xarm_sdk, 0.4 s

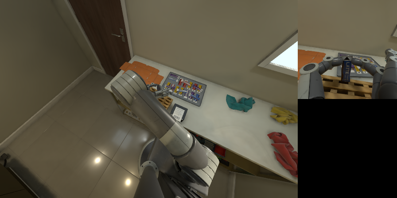R 502 325 988, 98 -21 -1, -21 -96 17, 23, tips 0 -25 158, 30 113 166, 0 21 160, -30 113 166. Base. Camera 0 184 1658, 45 21 -87, 41 -91 0
arm.set_servo_cartesian([502.0, 324.7, 988.2, 94.0, -80.2, 73.8])
arm.set_gripper_position(128)
arm.move_thumb(0.0, -25.2, 157.7)
arm.move_index(30.3, 113.2, 166.0)
arm.move_middle(0.0, 21.0, 160.3)
arm.move_ring(-30.3, 113.2, 165.9)
base.move(0.0, 0.0, 0.0)

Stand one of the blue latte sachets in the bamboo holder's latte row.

arm.set_servo_cartesian([503.5, 329.2, 975.9, 92.1, -80.5, 75.7])
arm.set_gripper_position(109)
arm.move_thumb(0.0, -23.7, 157.2)
arm.move_middle(0.0, 19.3, 159.6)
arm.move_ring(-30.3, 113.2, 166.0)
base.move(-0.1, 0.0, 0.0)
